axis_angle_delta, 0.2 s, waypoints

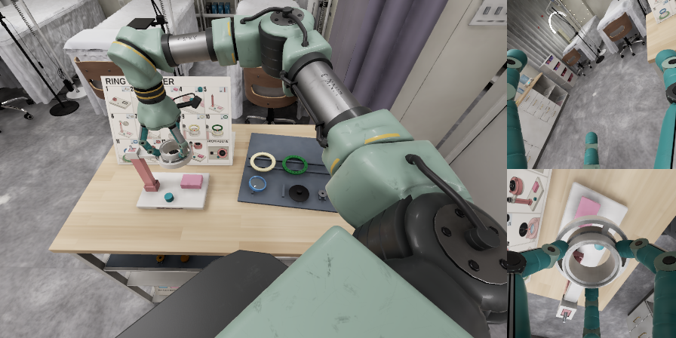R 560 -167 1003, -1 -1 -100, -67 74 0, 58, tips 0 -37 146, 32 19 146, -32 19 146. L 258 476 1121, 96 -27 -10, -28 -94 -19, 142, tips 0 82 147, 71 -41 147, -71 -41 147. Base. Head -40 49. Camera 83 -49 1422, 50 -42 -75, -64 -77 0

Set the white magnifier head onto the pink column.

right position: -0.1 0.0 -0.1; rotation: 0.73 -0.60 -0.33 1.5; gripper: 4.4; thumb: 0.0 2.5 -0.9; index: -3.3 -1.8 -1.7; middle: 3.3 -1.6 -1.4
left position: 0.0 0.0 0.0; rotation: 0.89 -0.45 0.03 0.1
base: 0.0 0.0 0.0
